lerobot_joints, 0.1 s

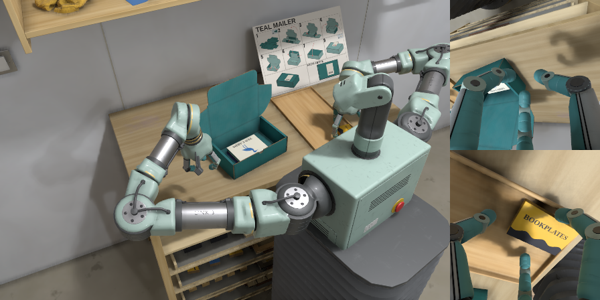R joints 113 72 -119 131 -118 96 46, 351 -340 31, 0 0 -100, -95 30 0, 89, tips 0 -52 147, 47 26 147, -45 26 146. L joints 101 65 -76 127 -108 109 121, 389 252 175, 14 -24 -96, 0 97 -24, 31, tips 0 23 147, 20 -12 147, -20 -12 147. Torso joints 308. Base. Camera -399 680 1061, 61 -40 -68, -58 -81 -5
{"right_j1.pos": 113.3, "right_j2.pos": 71.6, "right_j3.pos": -118.9, "right_j4.pos": 131.0, "right_j5.pos": -118.3, "right_j6.pos": 96.1, "right_j7.pos": 45.9, "right_grip.pos": 62, "right_thumb_x.pos": 0.0, "right_thumb_y.pos": -51.8, "right_thumb_z.pos": 146.8, "right_index_x.pos": 46.6, "right_index_y.pos": 26.0, "right_index_z.pos": 146.6, "right_middle_x.pos": -44.9, "right_middle_y.pos": 25.9, "right_middle_z.pos": 146.4, "left_j1.pos": 101.5, "left_j2.pos": 65.1, "left_j3.pos": -76.0, "left_j4.pos": 126.7, "left_j5.pos": -107.9, "left_j6.pos": 109.5, "left_j7.pos": 120.6, "left_grip.pos": 22, "left_thumb_x.pos": 0.0, "left_thumb_y.pos": 23.0, "left_thumb_z.pos": 146.5, "left_index_x.pos": 20.2, "left_index_y.pos": -11.6, "left_index_z.pos": 146.8, "left_middle_x.pos": -20.4, "left_middle_y.pos": -12.2, "left_middle_z.pos": 146.9, "t1.pos": 308.0, "forward.pos": 0.0, "left.pos": 0.0, "turn_left.pos": 0.0}

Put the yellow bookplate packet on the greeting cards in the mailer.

{"right_j1.pos": 112.0, "right_j2.pos": 69.5, "right_j3.pos": -118.0, "right_j4.pos": 131.2, "right_j5.pos": -117.9, "right_j6.pos": 95.0, "right_j7.pos": 48.7, "right_grip.pos": 62, "right_thumb_x.pos": 0.0, "right_thumb_y.pos": -52.1, "right_thumb_z.pos": 146.8, "right_index_x.pos": 44.8, "right_index_y.pos": 26.2, "right_index_z.pos": 146.8, "right_middle_x.pos": -44.6, "right_middle_y.pos": 26.4, "right_middle_z.pos": 146.8, "left_j1.pos": 101.5, "left_j2.pos": 65.1, "left_j3.pos": -76.1, "left_j4.pos": 126.7, "left_j5.pos": -107.9, "left_j6.pos": 109.5, "left_j7.pos": 120.5, "left_grip.pos": 22, "left_thumb_x.pos": 0.0, "left_thumb_y.pos": 23.6, "left_thumb_z.pos": 146.8, "left_index_x.pos": 20.2, "left_index_y.pos": -12.0, "left_index_z.pos": 146.9, "left_middle_x.pos": -20.2, "left_middle_y.pos": -12.4, "left_middle_z.pos": 147.0, "t1.pos": 308.0, "forward.pos": -0.2, "left.pos": 0.3, "turn_left.pos": 0.0}
